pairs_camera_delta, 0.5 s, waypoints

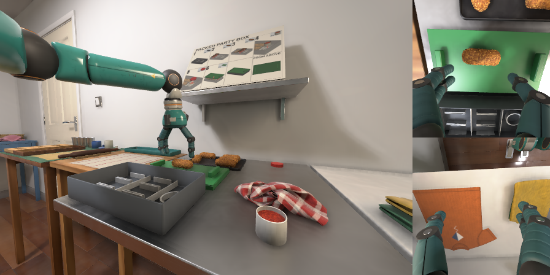R 566 -71 -34, 0 100 7, -91 -3 40, 126, tips 0 -75 146, 12 74 147, -12 74 147. L -102 51 486, 4 98 19, 90 4 -43, 97, tips 0 58 146, 12 -56 147, -12 -57 147. Base. Head 24 4. Camera 163, 0 -100 -7

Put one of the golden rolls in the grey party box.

R: position x=+0 y=+0 z=+1 rotation rx=+0.0 ry=+0.0 rz=+0.0 | L: position x=+10 y=+33 z=+28 rotation rx=-0.1 ry=+1.5 rz=+0.1 grip=-1 thumb thumb_x=+0 thumb_y=+0 thumb_z=+0 index index_x=+0 index_y=+0 index_z=+1 middle middle_x=+0 middle_y=+0 middle_z=+0 | base forward=+0 left=+0 turn_left=+0.0
